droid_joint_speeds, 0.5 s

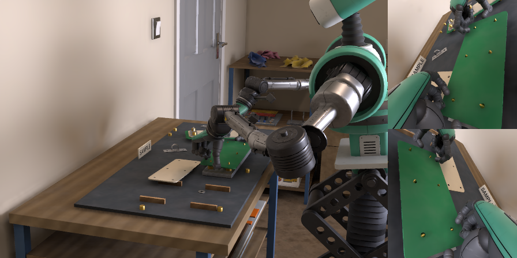R joints 43 62 -49 127 61 -55 6, 433 -116 43, 6 5 -100, 64 77 8, 30, tips 15 16 107, 16 78 107, 7 43 74, -10 41 66, -21 39 60. L joints 43 63 -49 127 63 -52 5, 434 119 41, 6 -7 -100, -64 77 -9, 29, tips 16 -16 107, 16 -78 108, 7 -43 74, -10 -41 66, -21 -40 59. Torso joints 228. Base. Camera -4 1742 600, 28 -92 -26, -96 -29 1

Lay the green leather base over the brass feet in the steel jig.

[-0.24, 0.23, 0.07, 0.05, 0.00, 0.53, -0.08, 0.73, 0.000, 0.000, 0.000, 0.000, 0.000, 0.000, 0.000, 0.000, 0.000, 0.000, 0.000, 0.000, 0.000, 0.000, 0.000, -0.24, 0.23, 0.06, 0.05, 0.01, 0.54, -0.08, 0.73, -0.003, 0.001, -0.001, 0.000, 0.000, 0.000, 0.000, 0.000, 0.000, 0.000, 0.000, 0.000, 0.000, 0.000, 0.000, 0.000, 0.000, 0.000, 0.000]
